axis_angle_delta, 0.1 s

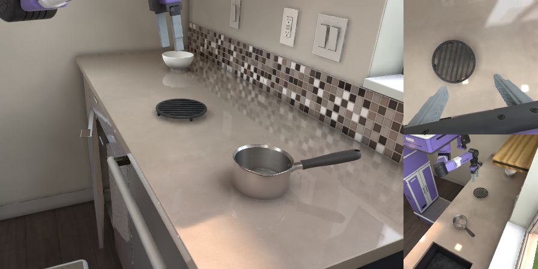R 682 -11 239, 14 -7 -99, 9 -99 8, 88. Camera 342 -1012 452, 37 82 -43, 92 -39 4

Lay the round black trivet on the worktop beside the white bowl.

position: 1.0 0.7 -1.7; rotation: 0.90 0.02 -0.43 8.2; gripper: 7.6
